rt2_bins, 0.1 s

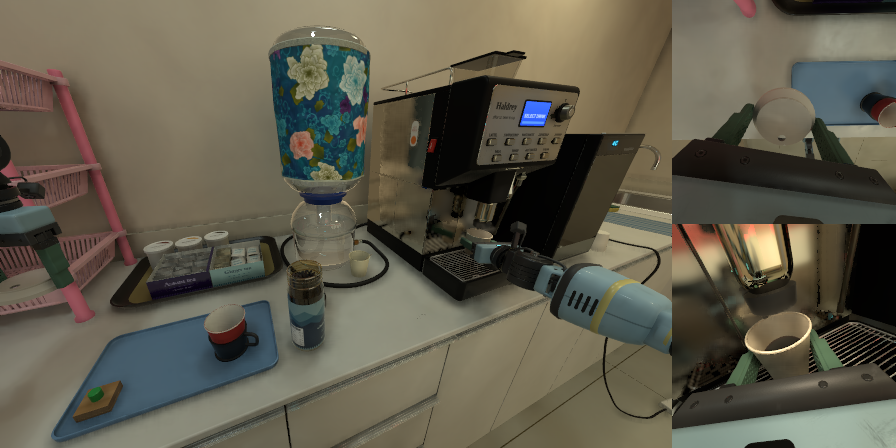R 690 -641 112, 94 -31 -14, -31 -95 -1, 62. L 646 359 208, 0 0 -100, -17 -99 0, 81. Base. Head -17 22. Camera 209 -28 433, 88 -27 -38, -30 -96 0

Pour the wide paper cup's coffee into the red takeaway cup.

0 115 131 130 128 128 128 119 128 128 128 128 128 128 72 128 128 128 128 128
